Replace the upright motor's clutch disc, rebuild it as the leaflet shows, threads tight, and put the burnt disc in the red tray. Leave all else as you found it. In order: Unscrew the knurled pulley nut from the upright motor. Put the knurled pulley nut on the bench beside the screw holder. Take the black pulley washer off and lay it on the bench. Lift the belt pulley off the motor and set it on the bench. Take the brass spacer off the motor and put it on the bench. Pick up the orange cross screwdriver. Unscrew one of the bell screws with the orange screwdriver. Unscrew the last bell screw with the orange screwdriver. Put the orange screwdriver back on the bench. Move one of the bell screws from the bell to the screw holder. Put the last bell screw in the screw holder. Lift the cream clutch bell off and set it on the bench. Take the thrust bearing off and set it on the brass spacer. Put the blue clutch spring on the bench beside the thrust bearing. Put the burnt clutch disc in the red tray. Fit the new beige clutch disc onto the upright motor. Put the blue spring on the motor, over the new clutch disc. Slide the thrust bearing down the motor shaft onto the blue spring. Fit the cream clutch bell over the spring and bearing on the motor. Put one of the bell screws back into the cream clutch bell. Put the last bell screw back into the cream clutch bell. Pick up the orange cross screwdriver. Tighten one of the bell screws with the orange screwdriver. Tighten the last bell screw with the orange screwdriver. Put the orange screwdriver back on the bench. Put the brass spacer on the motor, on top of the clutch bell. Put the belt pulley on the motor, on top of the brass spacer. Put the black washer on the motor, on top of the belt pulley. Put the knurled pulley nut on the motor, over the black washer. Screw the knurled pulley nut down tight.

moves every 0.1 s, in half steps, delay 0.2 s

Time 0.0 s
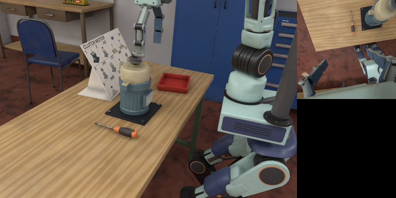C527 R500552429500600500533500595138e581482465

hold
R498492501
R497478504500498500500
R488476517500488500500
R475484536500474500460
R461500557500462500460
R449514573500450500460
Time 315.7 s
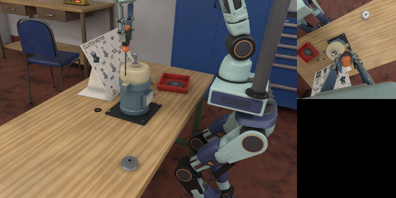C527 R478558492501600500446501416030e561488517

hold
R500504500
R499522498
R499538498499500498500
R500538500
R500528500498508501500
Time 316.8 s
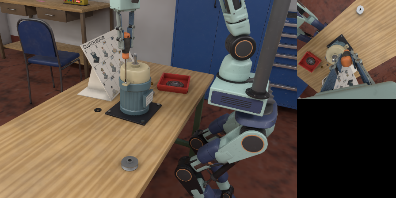C527 R478565492501600499422500438031e561488517

R497510499500618500500
R498510501500618500500
R498510501500616500500
R498510501500616500500
R498510501500616500500
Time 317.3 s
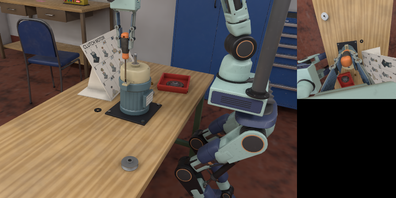C527 R478565492499600499408500539030e562487514

R498510501500616500500
R498510501500616500500
R499510503500616500500
R499510503500616500500
R499510503500614500500
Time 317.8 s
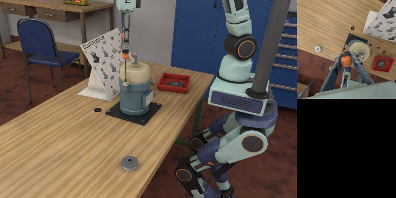C527 R478565492498600500491500600030e564487512

R500510500502614499500
R500510500502616499500
R501510502500618500500
R501510502500614500500e500502482
R500510500500616500500
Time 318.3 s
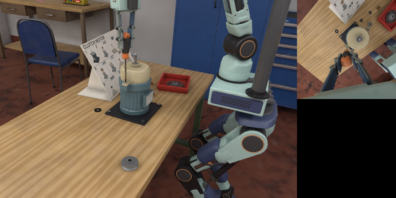C527 R478565492499600501583500555030e564487509

R499510498502616499500
R500510500502606499500
R500510500500566500500
R500510500500524500500
R500510500
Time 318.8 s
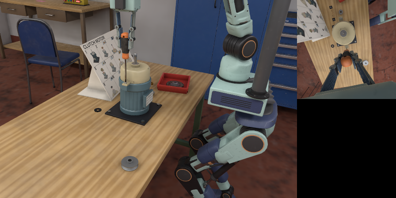C527 R478565492500600502590500456030e564488505

hold
R500508500
R500498500
R500490500500492500500
R500488500500454500500
R500492500500412500500
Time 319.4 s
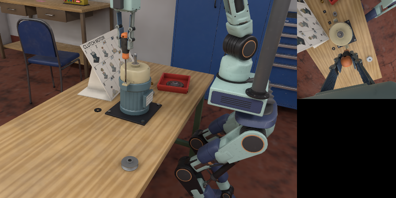C527 R478565492500600501584500447030e564488505

R498498501500392500500
R498500501500388500500
R498500501500386500500
R499500498500384500500
R499500498500386500500
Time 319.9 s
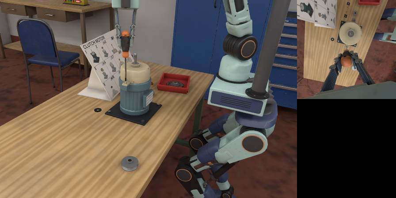C527 R478563492499600502598501520030e564487507

R500500500500388500500
R500500500499386498500
R499498498499386498500
R499498498500386500500
R499500498500386500500
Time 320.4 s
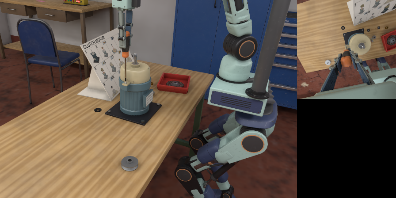C527 R478563492498600500529500596030e564487511

R502500499500386500500
R500500500500386500500
R502500499500386500500
R502500499500386500500
R502500499500384500500
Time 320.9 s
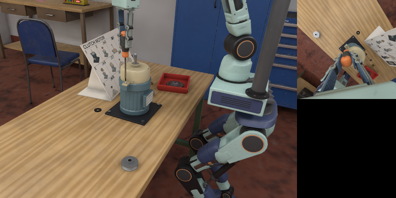C527 R478563492499600499430500571030e563487513

R500500500500386500500e495502503
R500500500500386500500
R502500499500386500500
R503498501500388500500
R501500502499394498500
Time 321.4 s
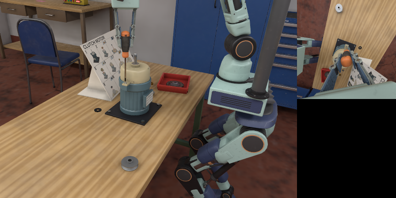C527 R478563492501600499404500472030e562488515

R501510502500436500500
R500520500500484500500
R499514498500544500500
R499510498500590500500
R497510499500610500500
